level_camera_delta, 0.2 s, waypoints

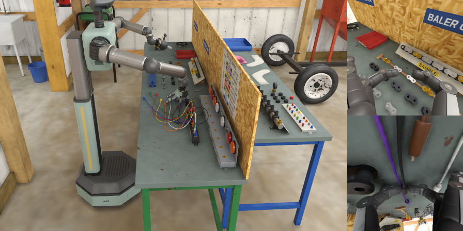R 53 1052 2070, -8 89 46, -100 -10 1, 13, tips 0 -17 129, 23 99 132, 0 13 131, -23 99 132. L -13 830 2644, 70 47 54, 61 -1 -79, 25, tips 0 23 129, 23 -102 129, 0 -20 131, -23 -103 129. Base. Camera 1057, 0 49 87, 100 0 0

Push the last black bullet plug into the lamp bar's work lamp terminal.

R500501499500500500494t500503500i500503497m500496500r500503497 L500500500500500500501t500500500i500500500m500500500r500500500 B500500500
